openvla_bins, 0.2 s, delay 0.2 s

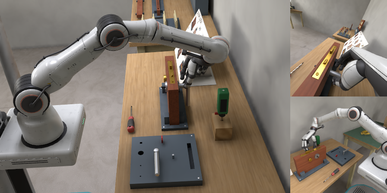R 185 -72 1546, -27 75 60, 1 -62 78, 37, tips 21 36 176, 34 95 178, 7 94 178, -15 58 87, -31 57 77. Base. Camera 1021, -8 -82 -57

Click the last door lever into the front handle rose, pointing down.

123 120 109 109 157 125 69 128 128 128 128 128 128 128 128 128 128 128 129 128 128 129 128 128 128
